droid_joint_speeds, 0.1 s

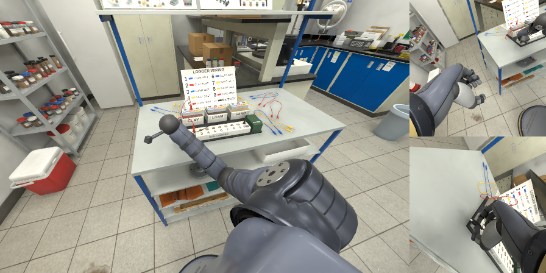R joints 29 19 -10 106 -8 -103 15, 565 -338 83, -8 -31 -95, 95 -32 2, 0, tips 18 35 106, 19 54 108, 7 45 63, -10 43 56, -22 41 51. L joints 80 60 -53 107 99 -77 23, 501 201 302, -17 -30 -94, -87 50 0, 26, tips 15 -26 124, 21 -67 125, 4 -67 125, -12 -68 122, -28 -70 109. Torso joints 712. Base. Head -46 42. Camera 108 -60 570, 52 -53 -67, -72 -70 0

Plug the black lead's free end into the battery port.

[0.18, 0.30, 0.18, 0.30, 0.28, -0.23, -0.45, 1.00, 0.000, 0.000, 0.000, 0.000, 0.000, 0.000, 0.000, 0.000, 0.000, 0.000, 0.000, 0.000, 0.000, 0.000, 0.000, 0.00, 0.00, 0.00, 0.00, 0.00, 0.00, 0.00, 0.73, 0.000, 0.000, 0.000, 0.000, 0.000, 0.000, 0.000, 0.000, 0.000, 0.000, 0.000, 0.000, 0.000, 0.000, 0.000, 0.000, 0.000, 0.000, 0.00, 0.00, 0.00]
